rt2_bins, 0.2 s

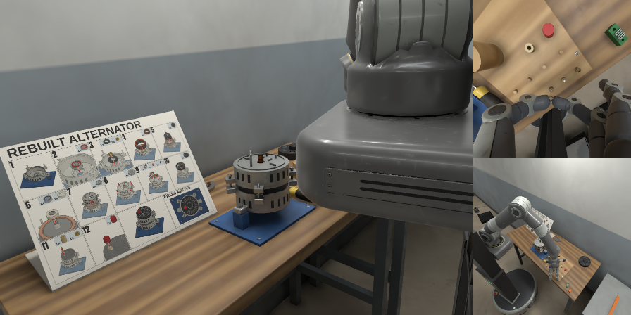R 211 -479 64, 0 0 -100, -85 -53 0, 2, tips 0 -16 158, 30 95 176, 0 10 161, -30 97 176. Base. Camera 21 530 433, 47 -82 -31, -88 -48 -7

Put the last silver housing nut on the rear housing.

0 140 156 143 128 128 189 255 128 128 128 128 128 128 128 128 128 128 128 128 128 128 128
